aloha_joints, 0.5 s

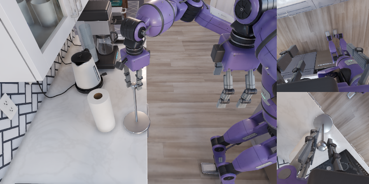R joints 134 43 -90 68 -66 93 17, 647 5 283, 0 0 -100, -58 82 0, 30. L joints 156 88 -86 117 -45 107 -113, 372 181 420, 0 0 -100, 0 -100 0, 128. Torso joints 462. Camera 603 584 828, 4 -69 -72, -100 -2 -4
[2.728, 1.534, -1.509, 2.041, -0.794, 1.860, -1.969, 1.00, 2.333, 0.750, -1.566, 1.182, -1.147, 1.627, 0.301, 0.23, 0.462]

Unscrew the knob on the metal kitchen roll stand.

[2.724, 1.536, -1.512, 2.044, -0.796, 1.857, -1.970, 1.00, 2.262, 0.730, -1.451, 1.125, -1.239, 1.691, -0.782, 0.20, 0.464]
